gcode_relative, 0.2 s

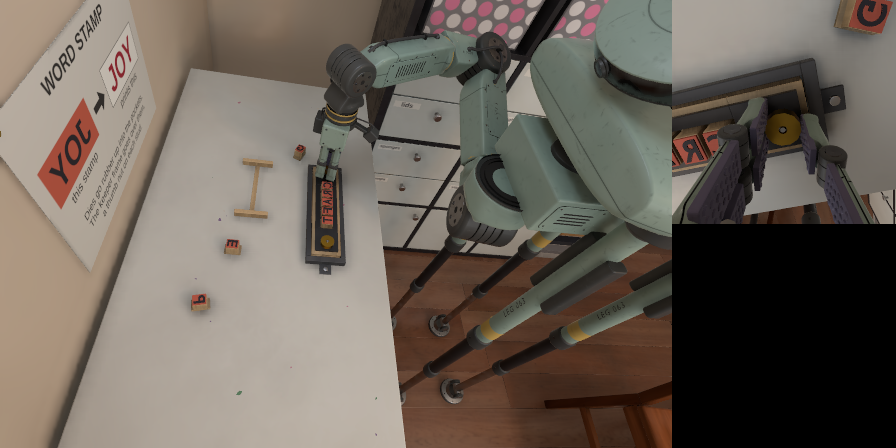R 524 -166 48, 0 0 -100, -24 -97 0, 25. Base. Camera 634 431 658, -16 -57 -80, -98 3 18

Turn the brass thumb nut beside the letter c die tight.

G91 G1 X-0.3 Y-0.1 Z0.0 A0.3 B0.1 C-14.1 S12.2
